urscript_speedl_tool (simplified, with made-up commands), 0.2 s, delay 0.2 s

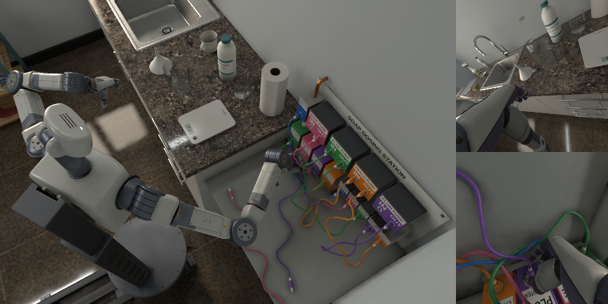R 287 1328 661, 92 37 -9, -28 81 51, 17, tips 15 24 124, 15 70 125, 6 43 71, -10 40 65, -22 39 57. L -527 1104 904, 0 100 0, -46 0 -89, 96, tips 15 12 123, 21 -106 124, 4 -106 125, -13 -107 122, -28 -104 102. Base. Camera 1375, -4 87 50, 100 4 0

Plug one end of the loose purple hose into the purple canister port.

right: speedl(in_tool([-0.011, -0.017, -0.081, -0.08, 0.02, 0.06]), a=5)
right: rq_move(206)
right: set_thumb([0.000, 0.000, 0.000])
right: set_index([0.001, -0.011, 0.000])
right: set_middle([0.000, -0.001, 0.007])
right: set_ring([0.000, 0.000, 0.000])
right: set_little([0.003, 0.001, 0.005])
left: speedl(in_tool([0.000, 0.000, 0.000, 0.00, 0.00, 0.00]), a=5)
left: rq_move(0)
left: set_thumb([0.000, 0.000, 0.000])
left: set_index([0.000, 0.000, 0.000])
left: set_middle([0.000, 0.000, 0.000])
left: set_ring([0.000, 0.000, 0.000])
left: set_little([0.000, 0.000, 0.000])
set_base([0.000, 0.000, 0.00])
